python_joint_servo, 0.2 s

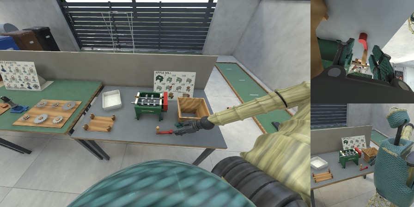R joints 147 71 -17 136 -39 6 105, 463 -319 81, 42 57 -70, -80 61 1, 52. Torso joints 702. Base. Head -19 46. Camera 126 -27 791, 66 -23 -72, -32 -95 0
arm.servo_j([2.561, 1.239, -0.292, 2.369, -0.674, 0.107, 1.837])
arm.gripper.move(0.052)
torso.move(0.702)
base.move(0.000, 0.000, 0.000)
head.move(-0.331, 0.799)

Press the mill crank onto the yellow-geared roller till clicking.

arm.servo_j([2.439, 1.233, -0.180, 2.350, -0.657, 0.131, 1.829])
